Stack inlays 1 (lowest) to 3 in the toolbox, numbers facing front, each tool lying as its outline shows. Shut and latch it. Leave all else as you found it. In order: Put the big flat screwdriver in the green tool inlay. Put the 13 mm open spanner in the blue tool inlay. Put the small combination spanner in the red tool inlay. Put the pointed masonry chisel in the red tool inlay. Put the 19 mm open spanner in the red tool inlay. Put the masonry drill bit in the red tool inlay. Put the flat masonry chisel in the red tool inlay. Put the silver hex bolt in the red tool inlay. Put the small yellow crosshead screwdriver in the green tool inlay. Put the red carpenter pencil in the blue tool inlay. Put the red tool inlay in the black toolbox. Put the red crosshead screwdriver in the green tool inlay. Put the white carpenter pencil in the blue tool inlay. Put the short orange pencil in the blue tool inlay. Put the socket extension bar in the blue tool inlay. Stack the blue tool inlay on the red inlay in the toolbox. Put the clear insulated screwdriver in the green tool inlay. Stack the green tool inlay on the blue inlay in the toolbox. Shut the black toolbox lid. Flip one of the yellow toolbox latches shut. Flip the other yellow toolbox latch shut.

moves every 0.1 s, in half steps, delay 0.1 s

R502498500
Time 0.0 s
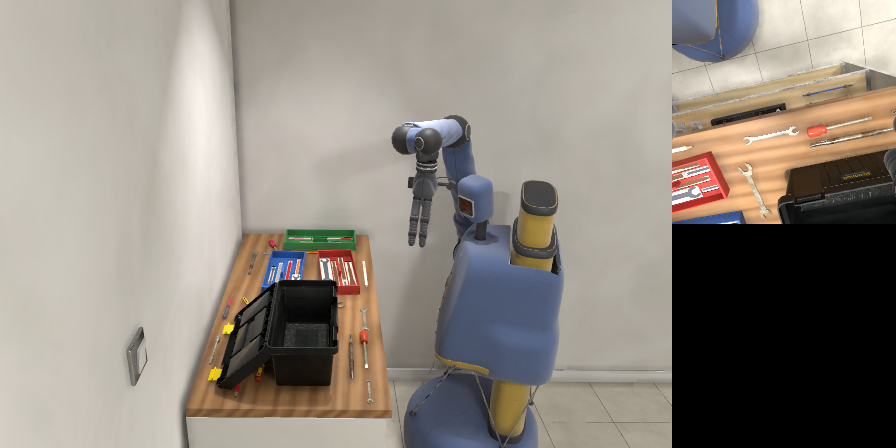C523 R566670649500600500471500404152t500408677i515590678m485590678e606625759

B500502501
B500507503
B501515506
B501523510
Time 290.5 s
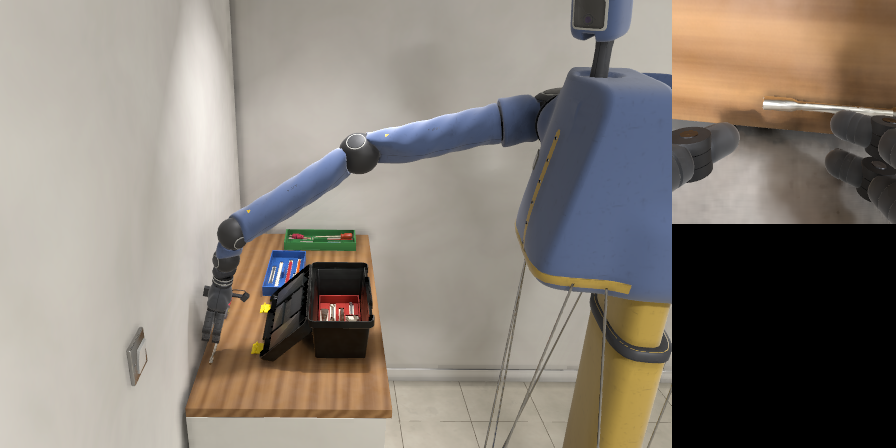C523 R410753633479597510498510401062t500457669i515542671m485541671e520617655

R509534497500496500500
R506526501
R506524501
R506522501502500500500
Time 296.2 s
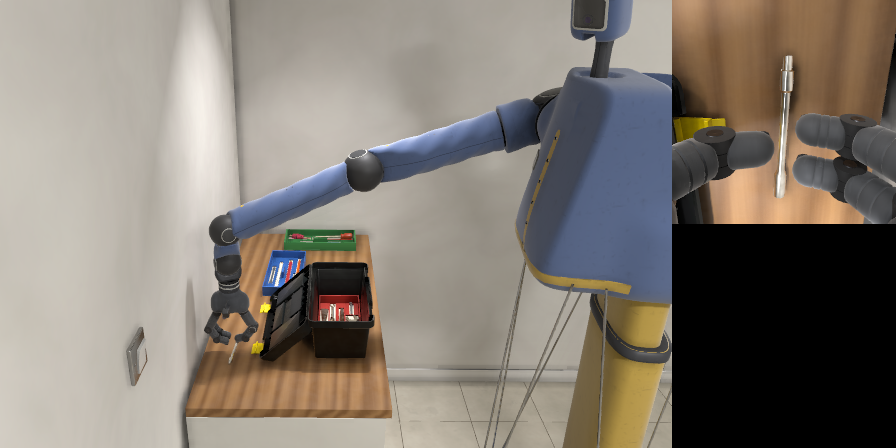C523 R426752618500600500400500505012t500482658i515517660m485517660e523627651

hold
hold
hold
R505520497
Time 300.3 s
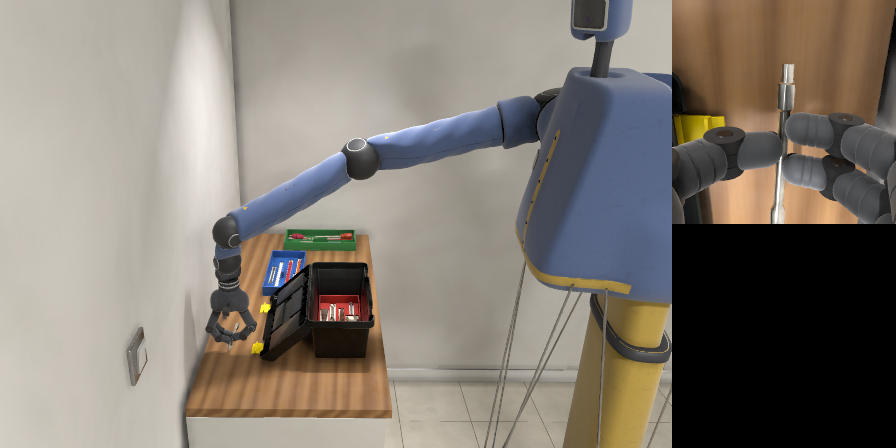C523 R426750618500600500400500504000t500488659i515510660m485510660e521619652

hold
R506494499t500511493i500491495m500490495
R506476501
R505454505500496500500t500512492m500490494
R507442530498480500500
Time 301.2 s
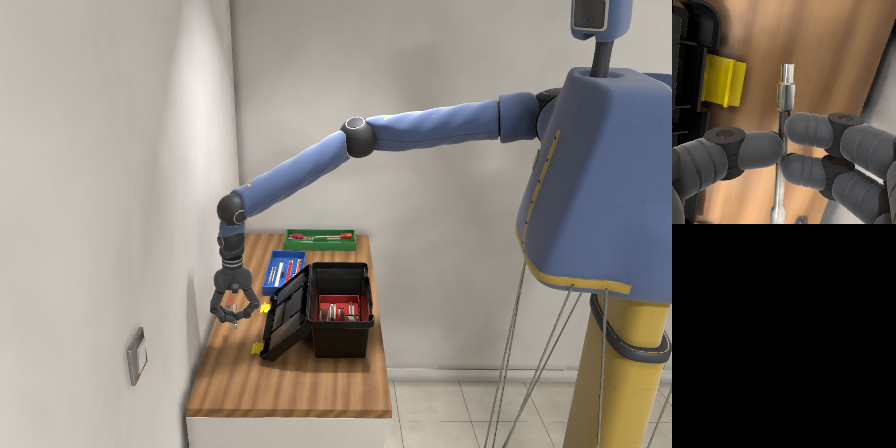C523 R428737632501600497404500471000t500488659i515510660m485510661e520605675

R514496586495438495500e507484530
R516496586495436495500e505488521
R516494588495436495500t500515490i500488493m500487492e502500514
R514494587497438493500e504512499
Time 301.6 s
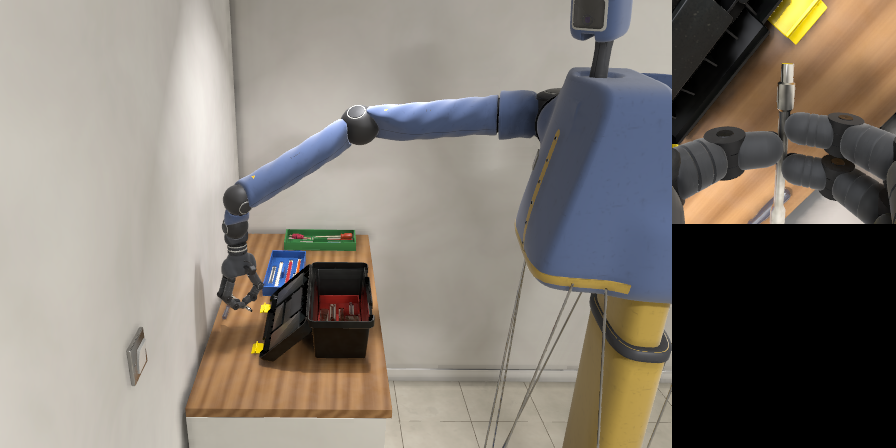C523 R431737651506600493429500429000t500488659i515510660m485510661e522600684

R514498587497438493500t500516489i500487493e500526488
R514498586497438493500e499534482
R516498586499438492500e499536467
R516498584501436492500e495534457
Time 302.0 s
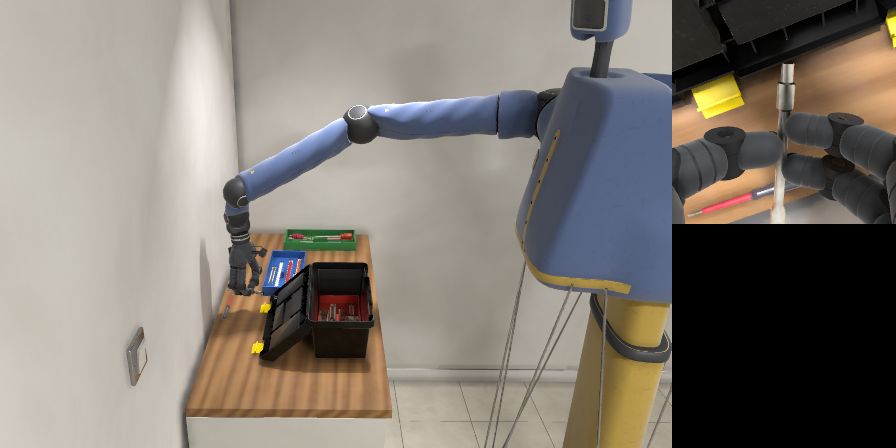C523 R434737671514599495470499405000t500488659i515510661m485510661e522603685

R516496584501436492500e494528454
R516496584503436492500e495530457
R516496584503436492500e500530465
R519498582505438493500e502532476
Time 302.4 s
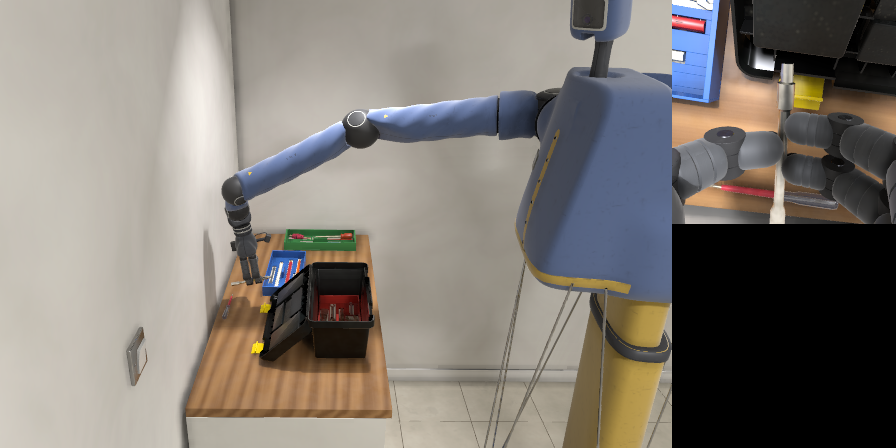C523 R436737691520598503519499402000t500488659i515510661m485510661e522605682

R520496583505438495500e501530492
R522498585507438493500e507522505
R520498585507436495500e506514523
R520498583507436495500e513508541
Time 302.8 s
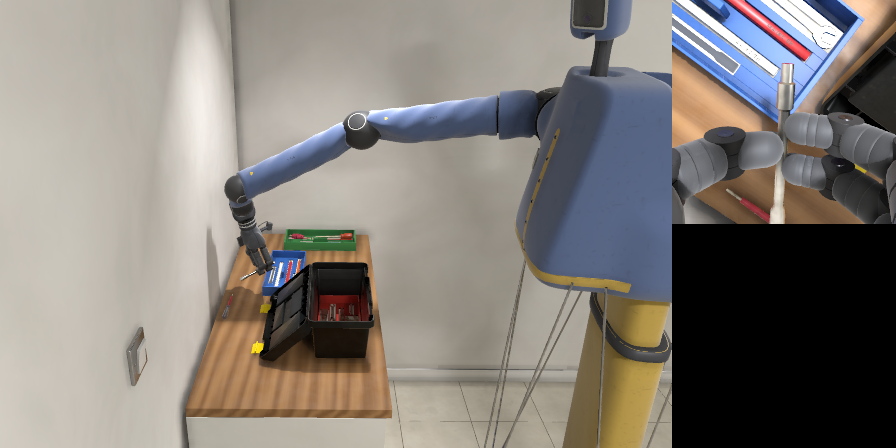C523 R439737708521597514558499419000t500488659i515510661m485510661e523606686

R520494585509438495500e518502552
R520498583509438495500e527504566
R519498582507438497500e534502577
R517504580506440499500e541508582
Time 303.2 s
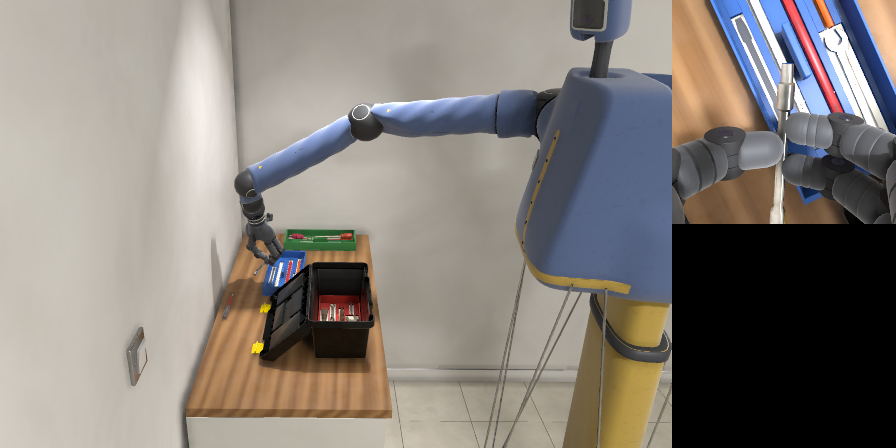C523 R442737730513595529592499461000t500488659i515510661m485510661e530602707

R516508574508444501500e540508578
R514520551506460501500e523520544
R506526523502480500500e510534510
R501518504502492500500e505534495
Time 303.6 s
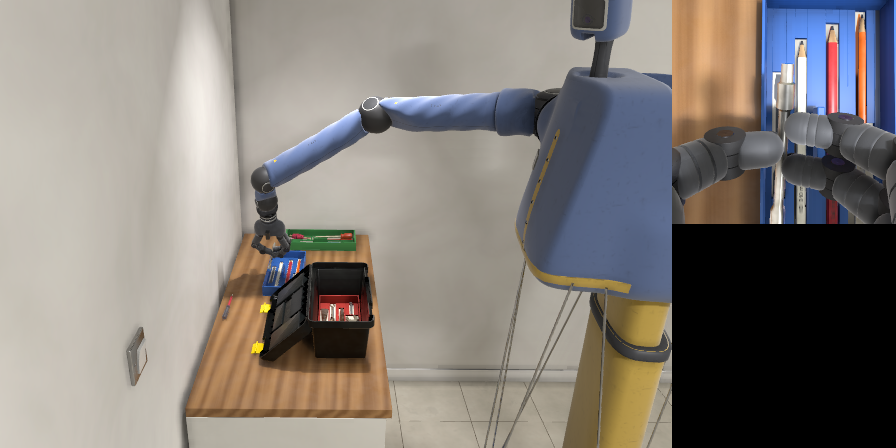C523 R445741744502594535600499497000t500488659i515510661m485510661e536603719

R502504498e501520492
hold
hold
hold
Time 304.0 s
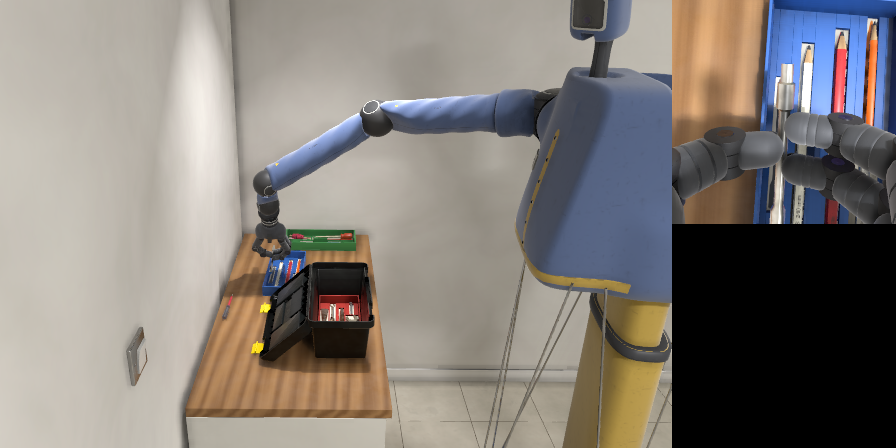C523 R445743745501593536600500498000t500488659i515510661m485510661e537604720

hold
R501496496
R499496494
hold
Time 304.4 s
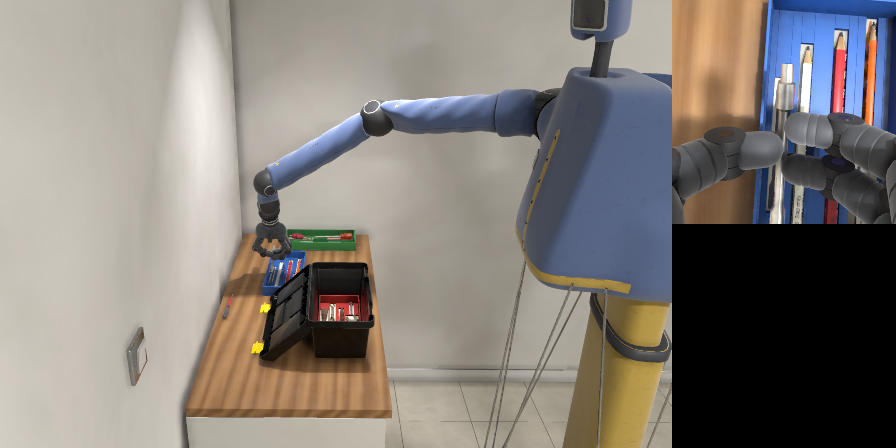C523 R444743745501593536600500498000t500488659i515510661m485510661e537605719

hold
hold
R503508496
R501522494502502502500
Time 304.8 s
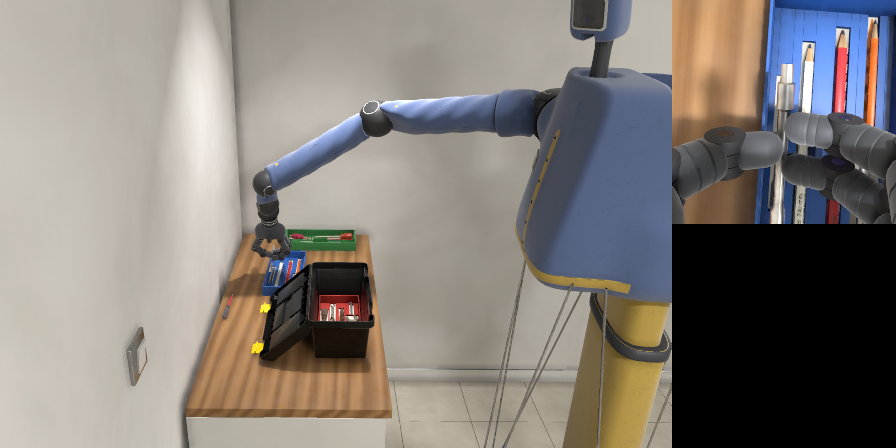C523 R444743745501593536600500498000t500488659i515510661m485510661e537605719

R501526496
R502524498
R502522498500500500500
R502518498
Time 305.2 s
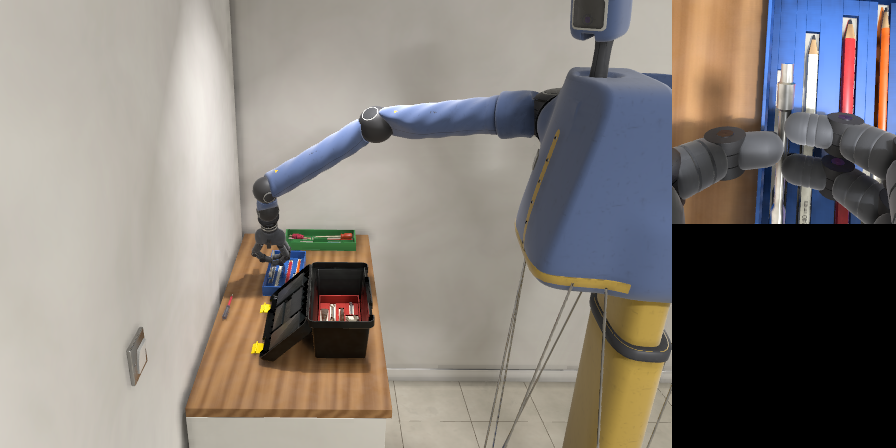C523 R444750744501593536600500497000t500488659i515510661m485510661e536611716

R505510497
hold
hold
hold
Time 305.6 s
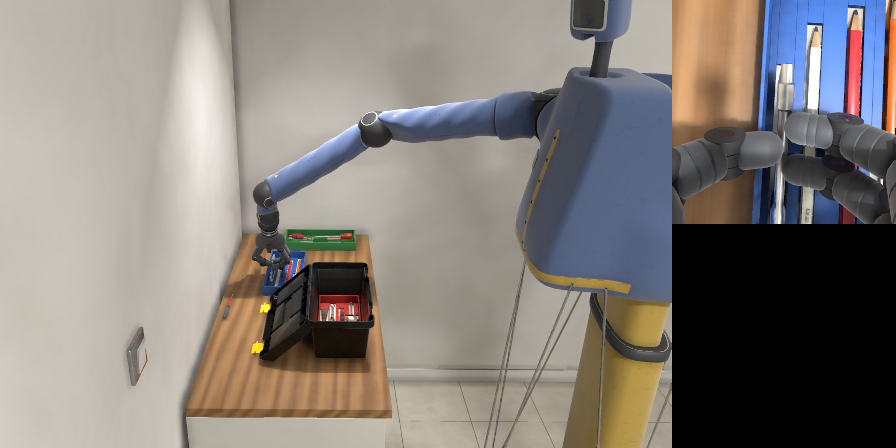C523 R444753744501593536600500497000t500488659i515510661m485510661e536612715

hold
Rt500513491i500490494m500489493
Rt500508494i500494496m500492495
Rt500503498i500498499m500497499
Rt500499500i500501500m500501500
Rt500498500i500502500m500502500
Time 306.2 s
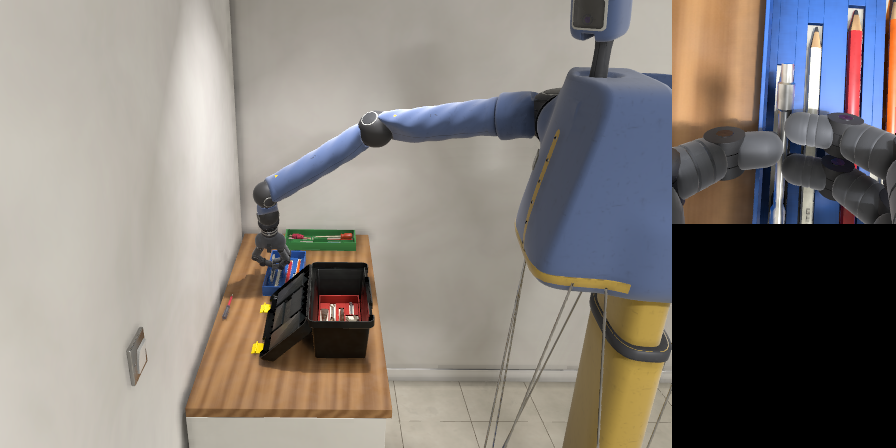C523 R444753744501593536600500497000t500487659i515510661m485510661e536612715

Rt500496500i500504500m500504500
Rt500494500i500507500m500507500
hold
hold
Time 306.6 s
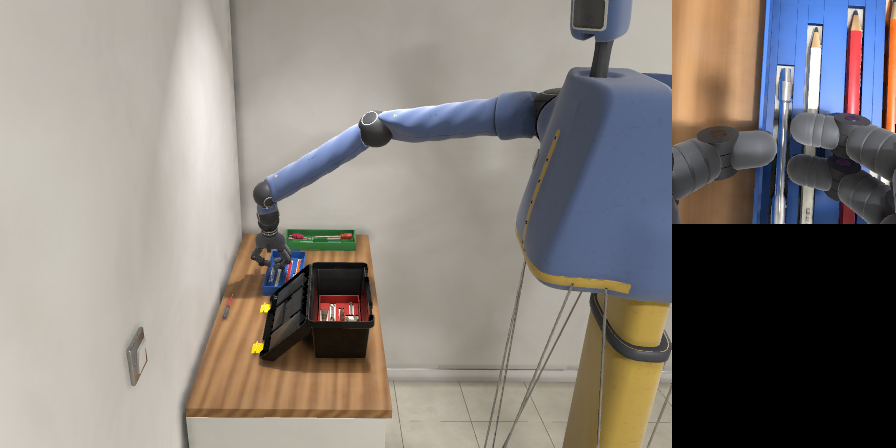C523 R444753744501593536600500497011t500482659i515516661m485516661e536612715

hold
Rm500500499
Ri500500499m500500499
Rt500501500
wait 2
R504474503498500500500
R503452509494500499500t500496500i500504500m500504500
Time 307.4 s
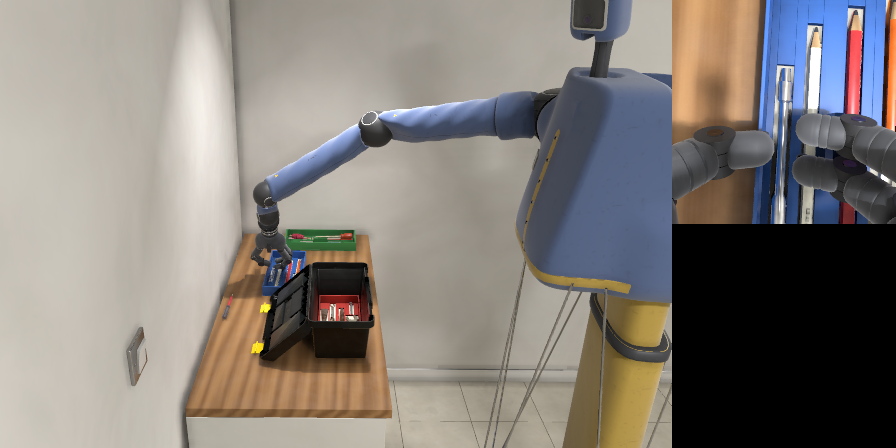C523 R444752744501593536600500497012t500482659i515517660m485517660e536612715

R506448525484500499500t500487501i500513500m500513500
R507456540476498500500t500486501i500513500m500513500
R507466540475498502500
R506476527482500501500t500496500
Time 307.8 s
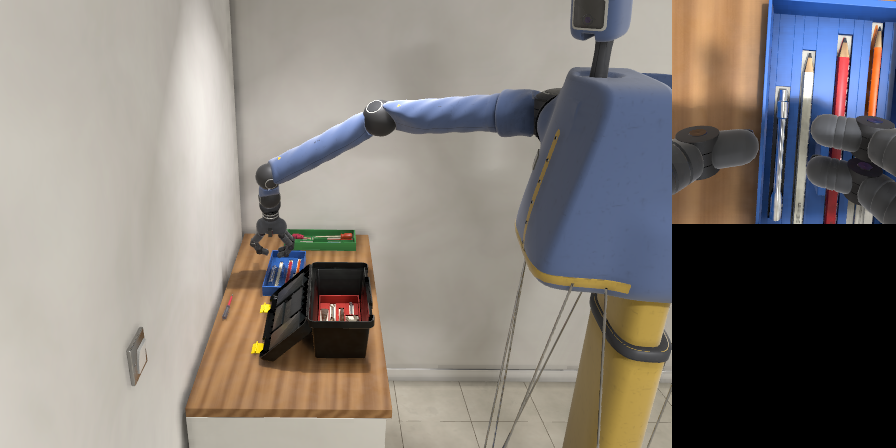C523 R445742752500598521600500498038t500469660i515529660m485529660e541604727

R502486512490500500500t500499499
hold
hold
hold
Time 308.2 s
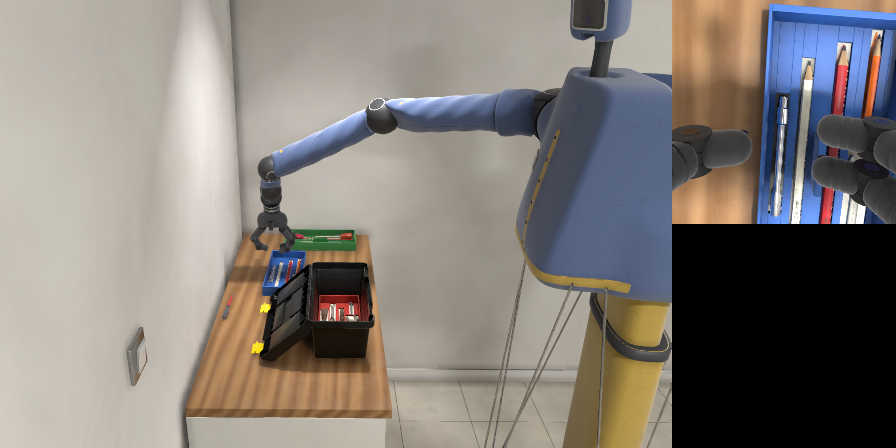C523 R444741753500599517600500498040t500468659i515530660m485530660e542604728

hold
hold
R504496499
R506496499
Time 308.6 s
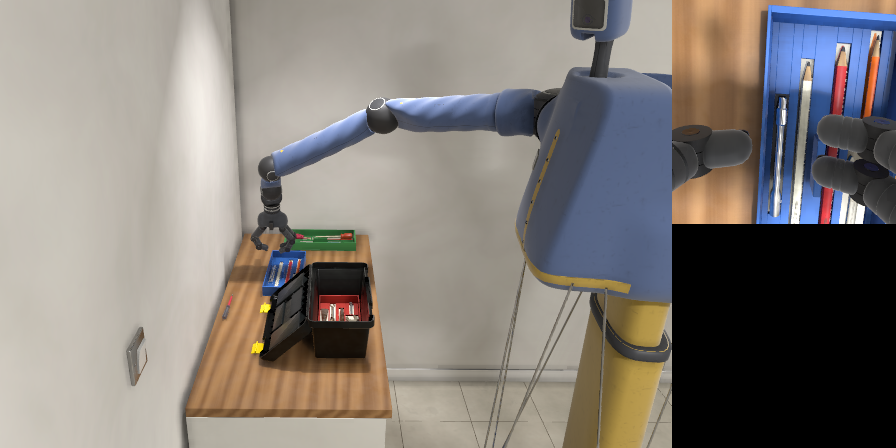C523 R445741754500599517600500498040t500468659i515530660m485530660e542604728

hold
hold
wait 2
Rt500494507i500507507m500507507
Rt500477517i500526517m500526517
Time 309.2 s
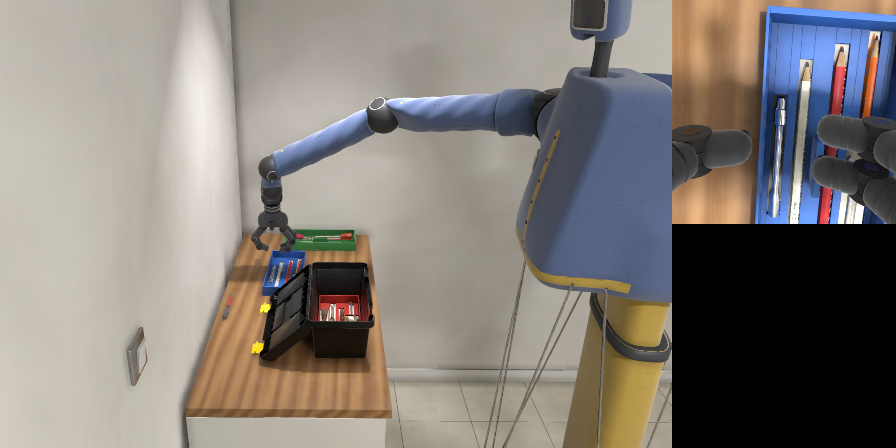C523 R445741754500599517600500498043t500466660i515532662m485532662e542604729

Rt500454518i500546518m500546518
Rt500455511i500549510m500550510
Rt500466501
Rt500483497i500515498m500515498
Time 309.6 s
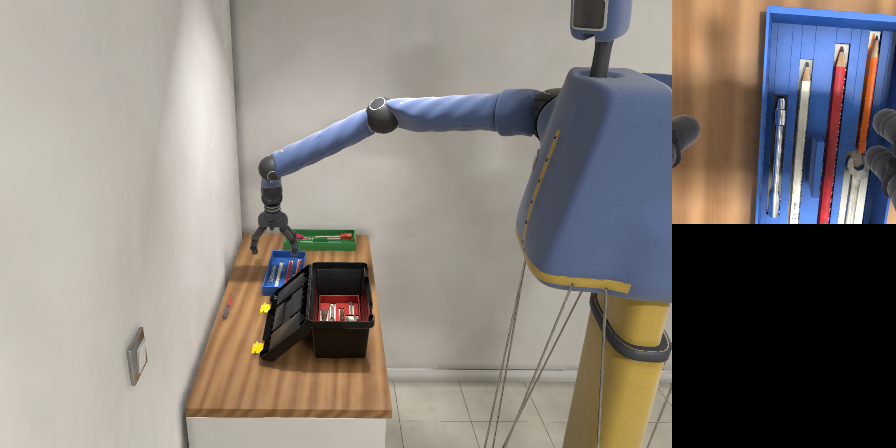C523 R445741754500599517600500498148t500416679i515586679m485587679e542604729

Rt500492498
hold
R505496495t500505500i500496500m500496500
R513496484494500499500t500513500i500488500m500488500
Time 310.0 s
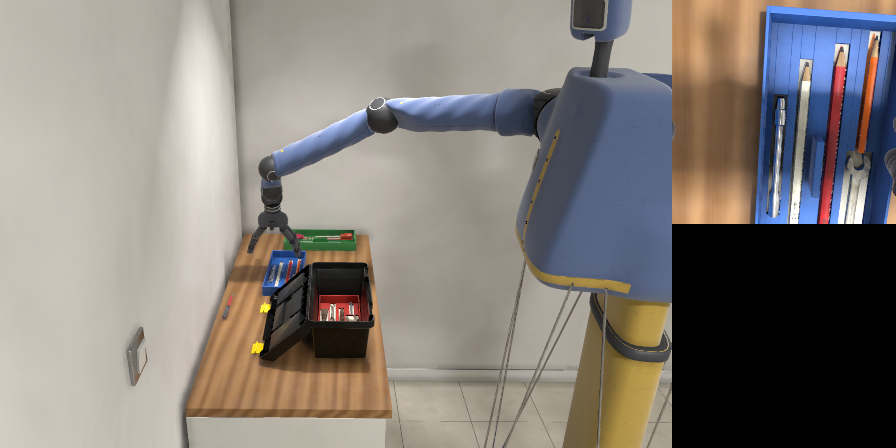C523 R445741754500599517600500498152t500408677i515590678m485590678e542604729

R523494471488500500500t500512500i500488500m500488500
R533494459484500501500t500510500i500489500m500489500
R539494452482502501500t500507500i500489500m500489500
R534496457484500499500t500506500i500489500m500489500
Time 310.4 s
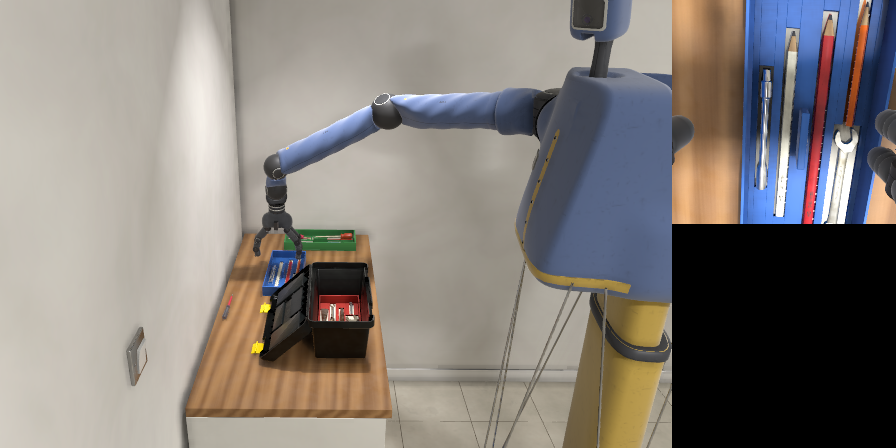C523 R451740745500600506600500498126t500424677i515573678m485573679e549601738

R523498469486500500500t500505500i500489500m500489500
R513498482t500506500i500489500m500489500
Rt500507500i500488500m500489500
Rt500508500i500488500m500489500
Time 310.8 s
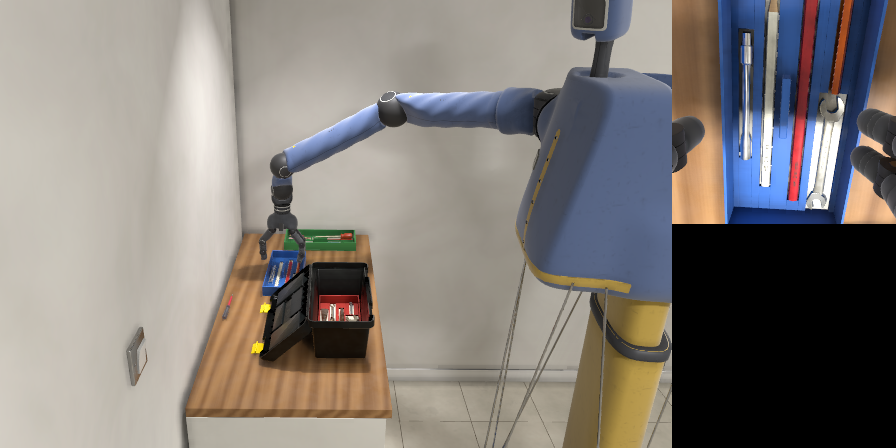C523 R454741741500600500600500498105t500432677i515559678m485560678e551601741

Rt500509500i500488500m500489500
Rt500509500i500488500m500489500
Rt500509500i500488500m500488500
Rt500509500i500488500m500488500
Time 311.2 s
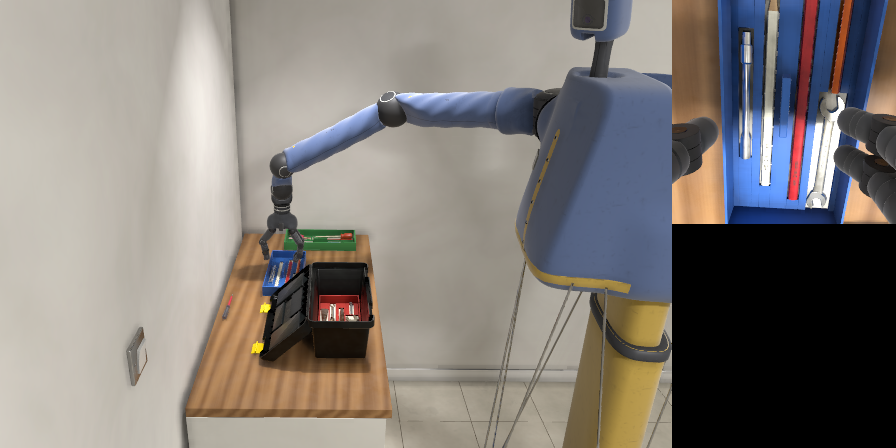C523 R454741741500600500600500498080t500443677i515545678m485546678e552601741

Rt500509500i500488500m500488500
Rt500511500i500488500m500487500
Rt500511500i500488500m500487500
Rt500512500i500487500m500487500
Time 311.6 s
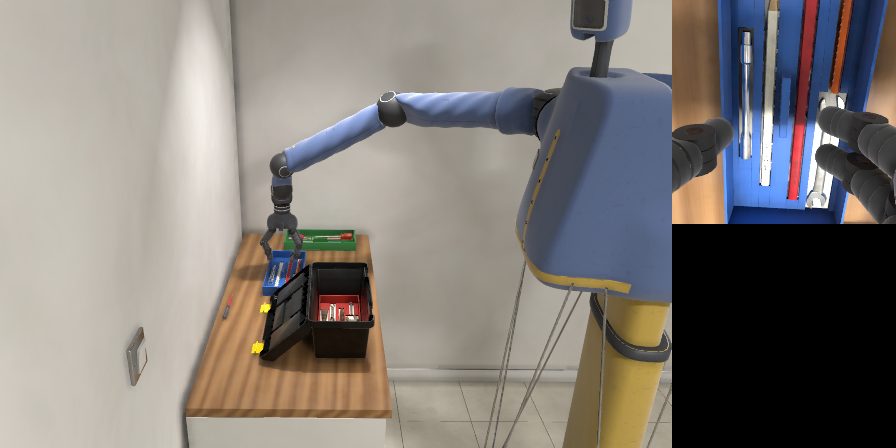C523 R454741741500600500600500498053t500455677i515530678m485531679e551601741

Rt500512500i500494500m500494500
Rt500513500i500494500m500494500
Rt500513500i500497500
Rt500503499i500497499m500497499
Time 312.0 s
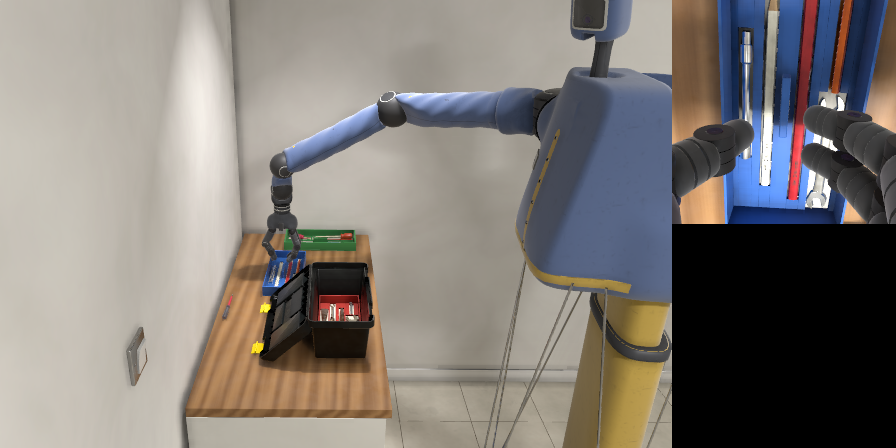C523 R454741741500600500600500498029t500470677i515522678m485523679e551601741

Rt500509496i500492497m500491497
Rt500503499i500499499m500498499
R501496496t500510498i500495499m500495499
Rt500513497i500492498m500492498
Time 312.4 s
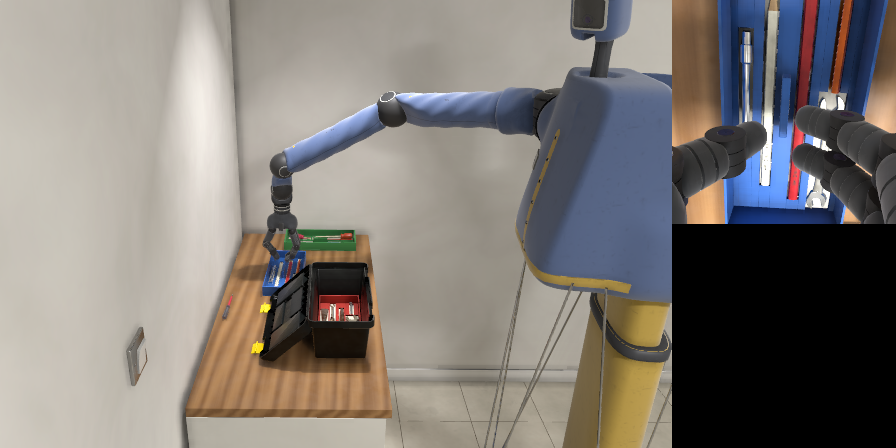C523 R454741741500600500600500498019t500476675i515518677m485518677e551601741

Rt500514495i500490497m500490497
Rt500495503i500506502m500506502
R502498498t500490504
R504510499
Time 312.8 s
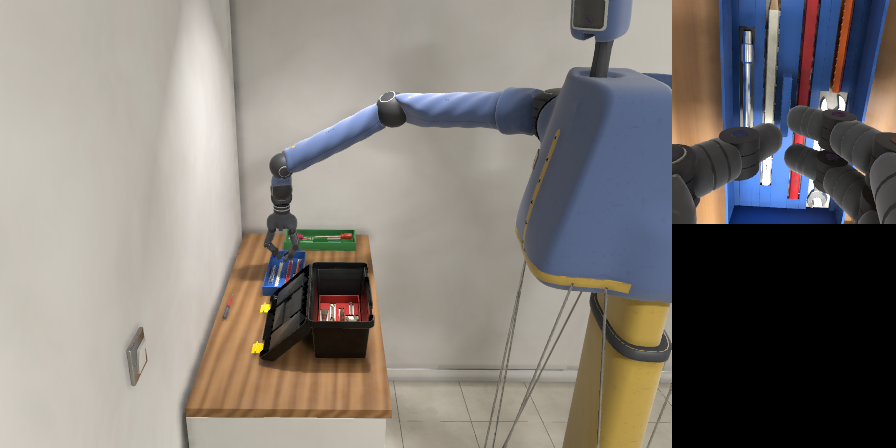C523 R454741741500600500600500498014t500481675i515517677m485517677e551602741

R504526499
R502536498
R502538500500500500500
R504532499
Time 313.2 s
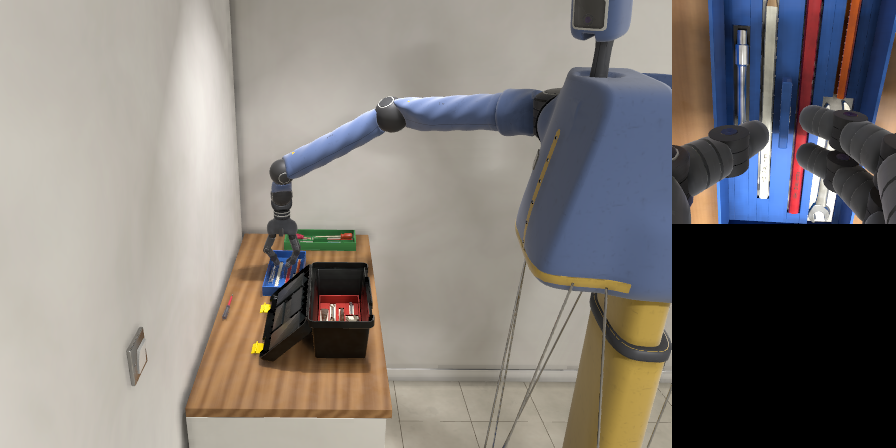C523 R454749741501600500600499498021t500477676i515521678m485521678e550607738

R504524499
R504520499
R502518498
R501508496
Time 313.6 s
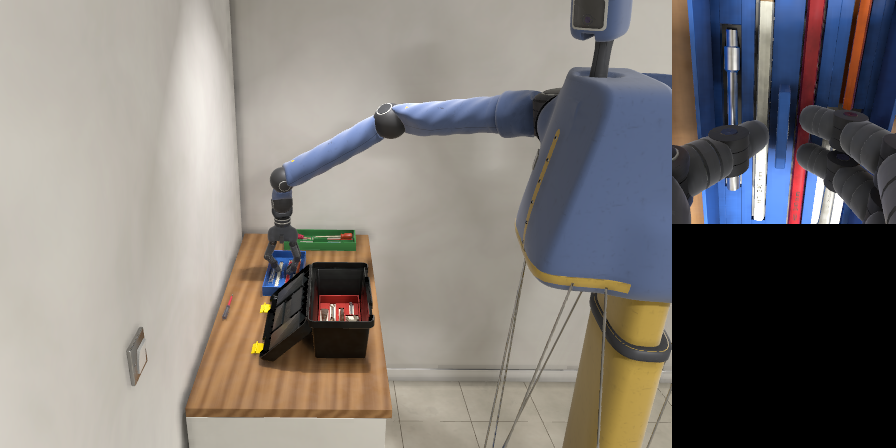C523 R454754741500600500600500498021t500477676i515521678m485521678e549611736

R503502496
hold
Rt500503500i500497500m500496500
Rt500504500i500495500m500494500
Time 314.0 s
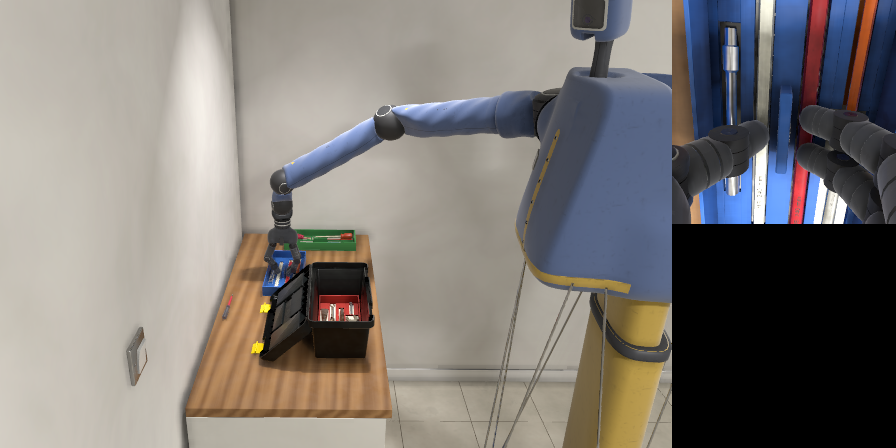C523 R454755741500600500600500498020t500478676i515520678m485520678e549612736

Rt500504500i500495500
Rt500504500i500495500m500494500
Rt500504500i500495500m500494500
Rt500504500i500495500m500494500
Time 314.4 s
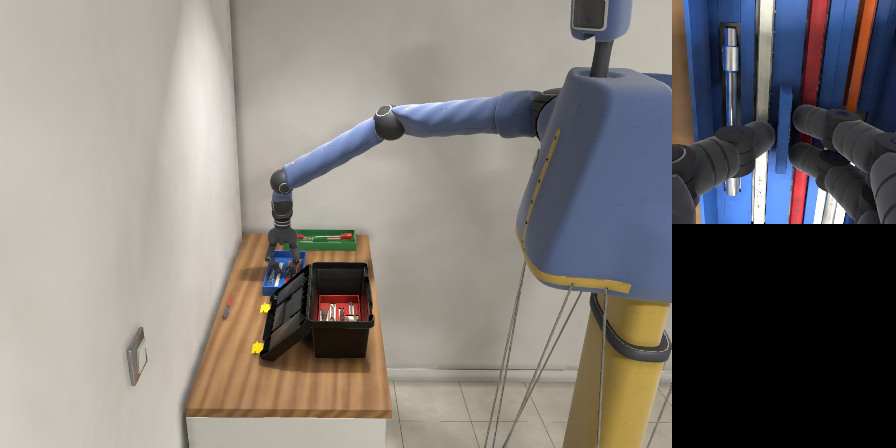C523 R454755741500600500600500498008t500483676i515514678m485513679e549612736

Rt500504501i500495500m500497500
Rt500501500i500499500m500498499
Rt500508496i500493497m500492496
Rt500517491i500486493m500484493
R502494498t500524487i500480490m500479490
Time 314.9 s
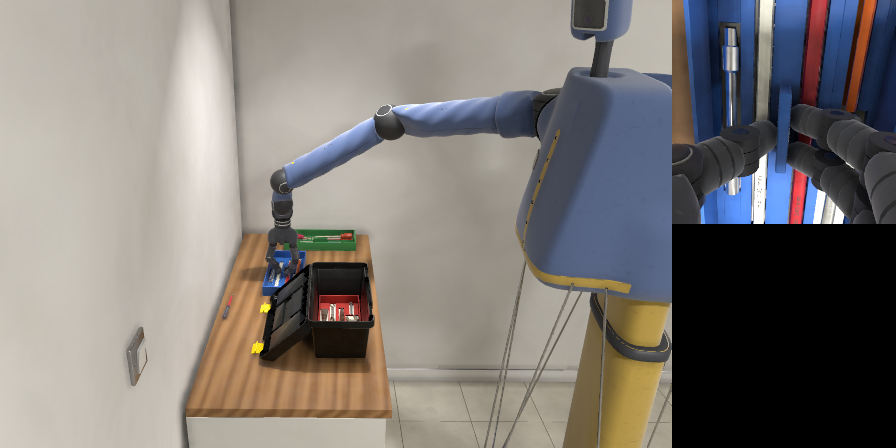C523 R454755741500600500600500498004t500485676i515512678m485511678e549612736

R502488498i500481491
R502480498
R503474496t500523488
R501468496500500498500
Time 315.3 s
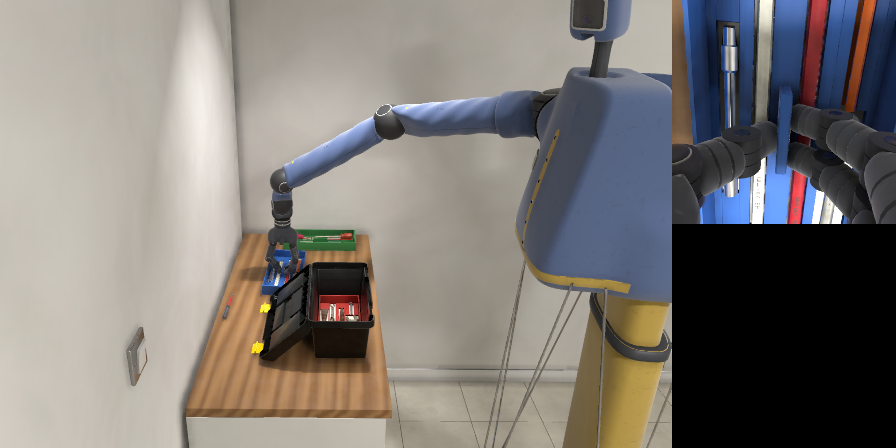C523 R454754741500600500600500498002t500486675i515511678m485511678e550610737

R500458498
R500446498501500496500
R502448498499500494500e481480481
R503456496e479482480
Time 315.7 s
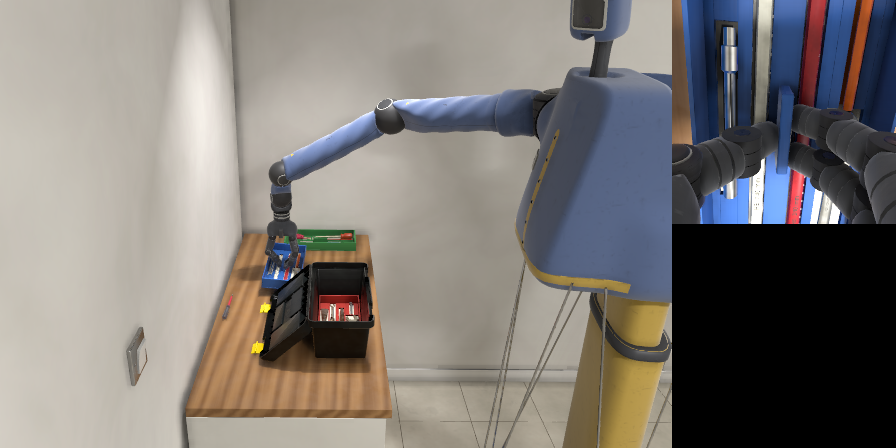C523 R454745741502600500600498498002t500487675i515511678m485511678e549604737

R503472496501500496500e485496479
hold
hold
hold
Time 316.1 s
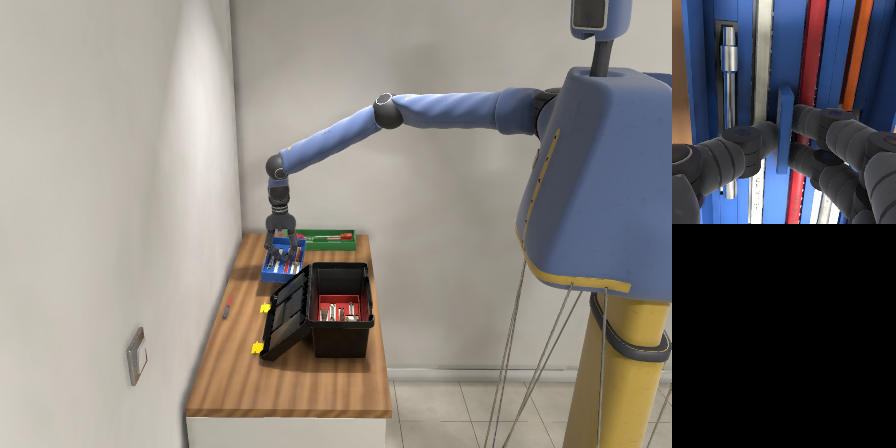C523 R454741741504600500600496498002t500487675i515511678m485511678e548602737

R502468498
R504442499
R505418497
R507410493
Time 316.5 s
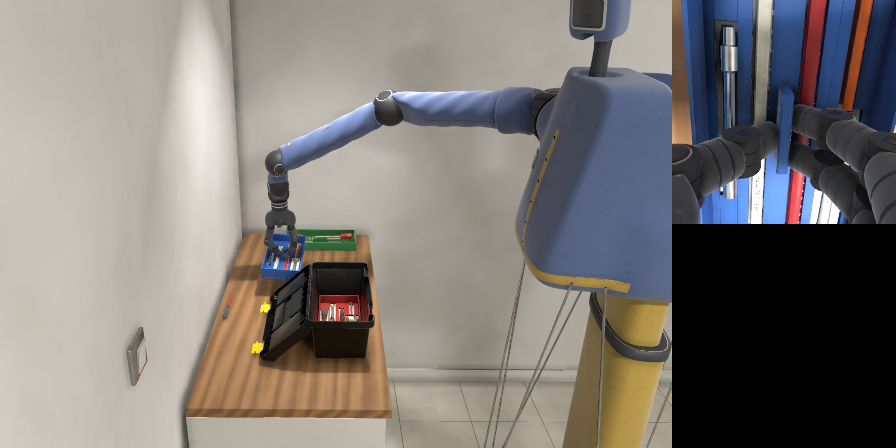C523 R454734741504600500600496498002t500487675i515511678m485511678e550596740

R511406482
R520414465
R531434446
R540456430498498498500
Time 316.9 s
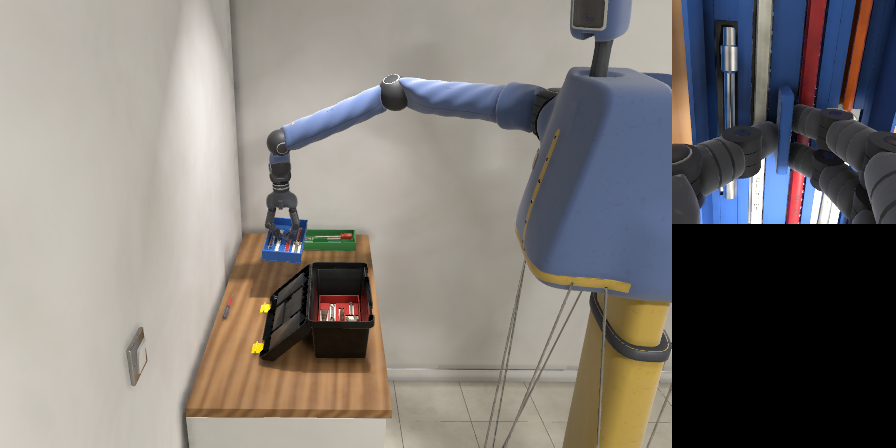C523 R457715736504600500600496498002t500487675i515511678m485511678e555585747

R546476421
R547486417
R549494417499500496500e498496498
R547494417e495494495
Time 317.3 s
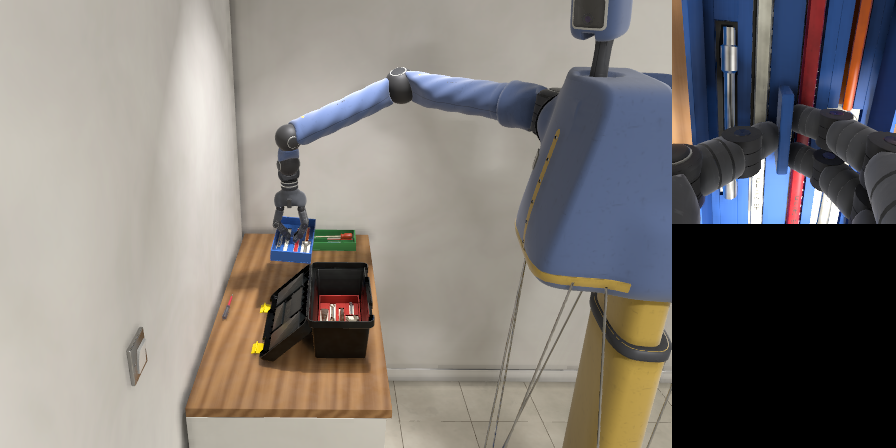C523 R467712719504600500600496499002t500487675i515511678m485511678e559582750

R547494415498498498500
R549496417
R549494417
R549494417499498496500
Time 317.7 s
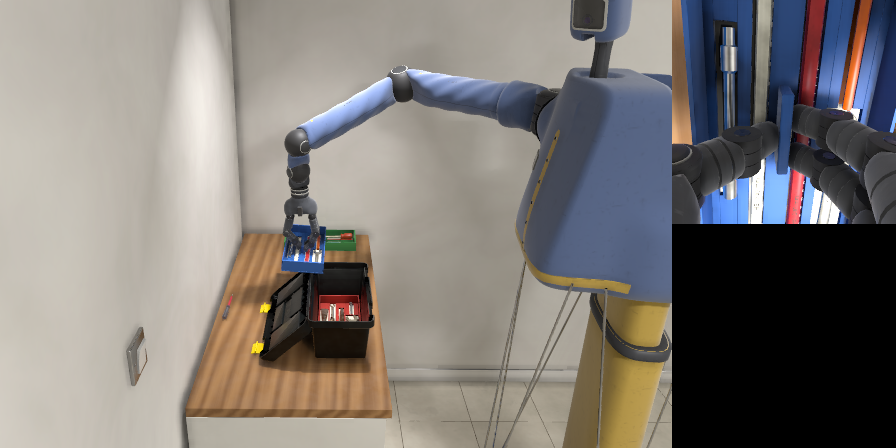C523 R477712701505600500600495500002t500487675i515511678m485511678e559582750

R547494417
R547496417e486504487
R549494417
R548492419
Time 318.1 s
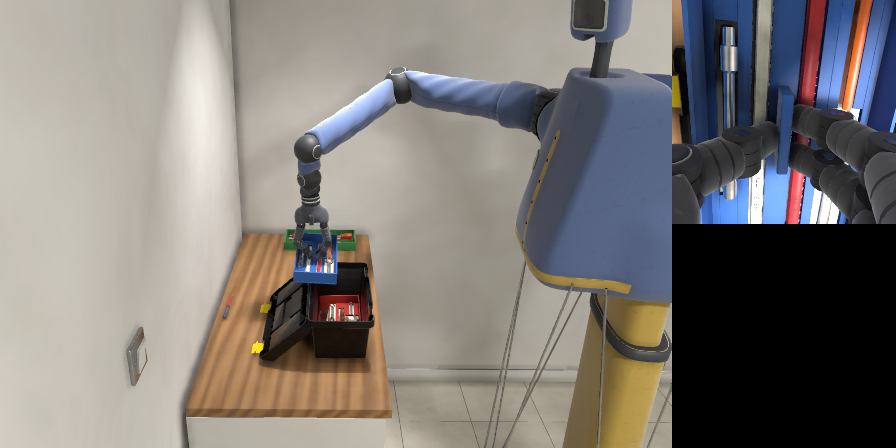C523 R488712683507600500600493501002t500487675i515511678m485511678e556583747

R549494417498498498500
R549494417499498496500
R546494419e474506473
R544496422e476506474
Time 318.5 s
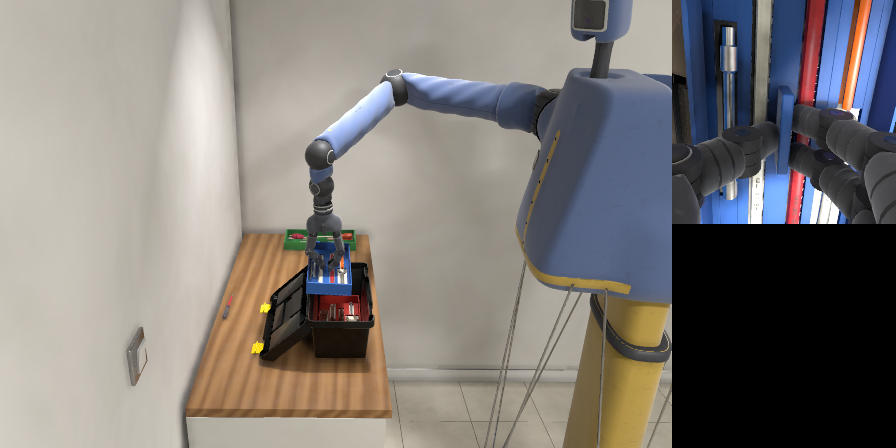C523 R497712667508600500600492501002t500487675i515511678m485511678e553584744

R537496437e481508481
R528496456498498498500e488508486
R514492476
hold
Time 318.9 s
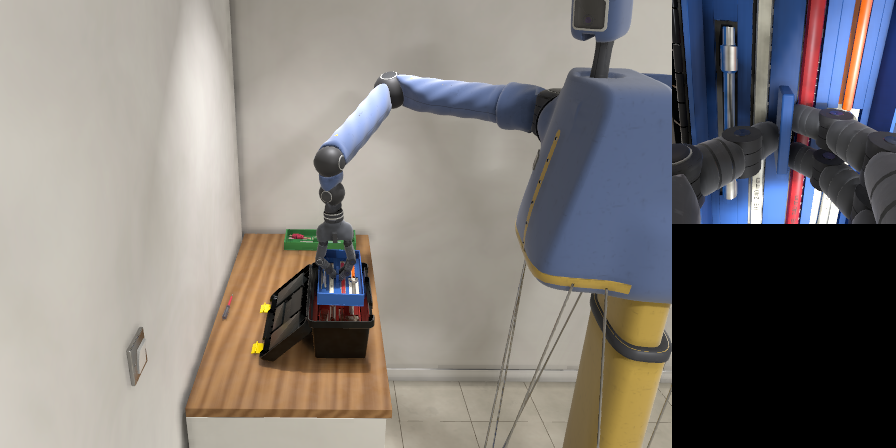C523 R505712653509600500600491502002t500487675i515511678m485511678e548585739

hold
R500494498
hold
hold
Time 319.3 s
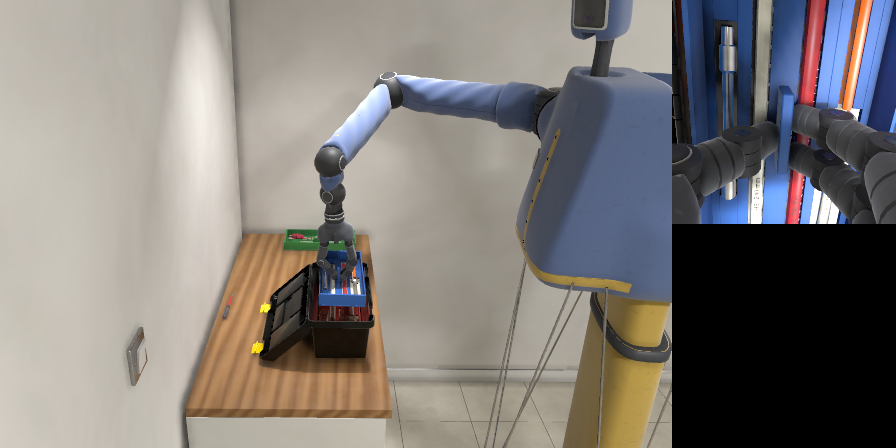C523 R505712653509600499600491502002t500487675i515511678m485511678e548585739

hold
R501494496t500522489i500480490m500479490
hold
hold
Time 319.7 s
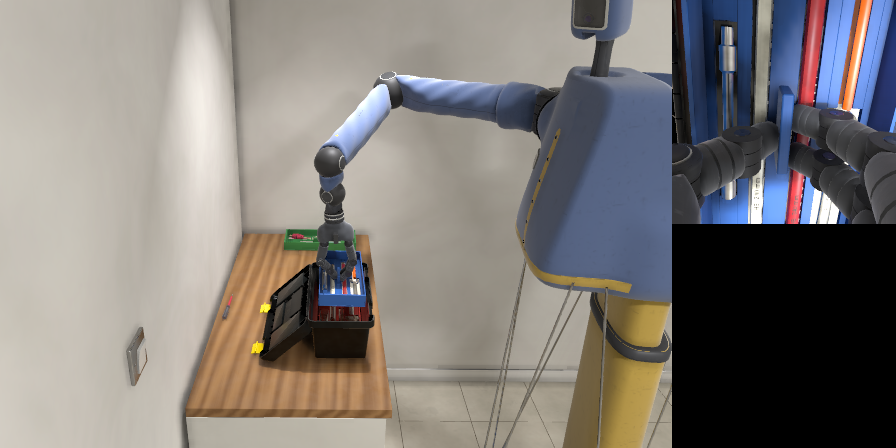C523 R505712653509600499600491502002t500487675i515511678m485511678e548585738

hold
R502516498500500498500
R502540498499500496500
R500556498
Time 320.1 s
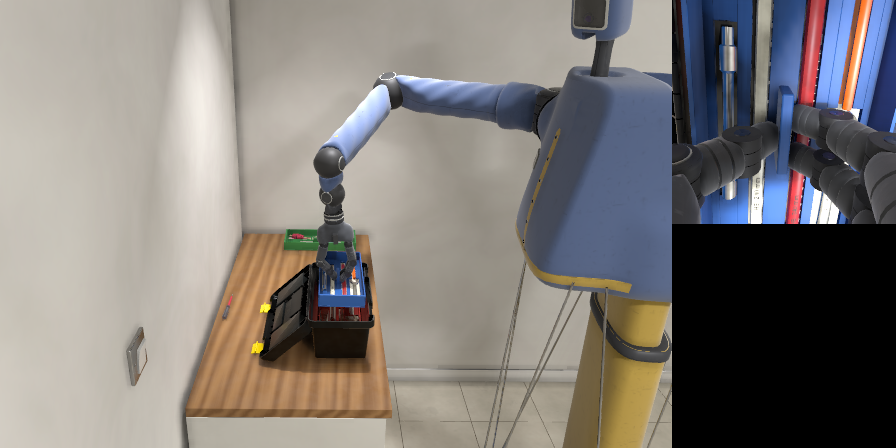C523 R505715653510599499599490502002t500487675i515511678m485511678e547589737

R500564498
R502566498e494538489
R505564497
R502554498
